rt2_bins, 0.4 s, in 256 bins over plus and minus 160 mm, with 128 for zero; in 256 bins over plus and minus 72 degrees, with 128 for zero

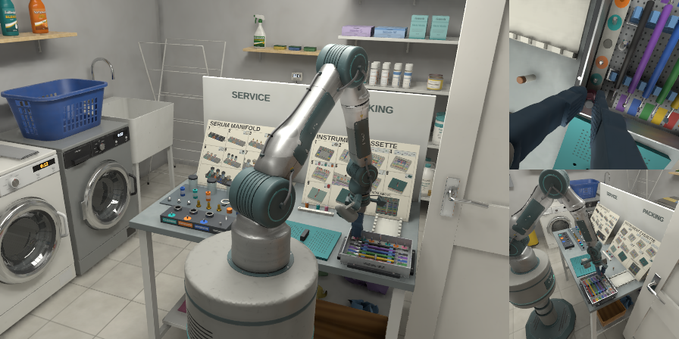R 515 54 39, 16 8 -98, -85 -49 -18, 12. Base. Camera -596 -723 786, 59 71 -37, 77 -63 2

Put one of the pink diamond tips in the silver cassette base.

0 128 128 127 128 128 128 225 128 128 128
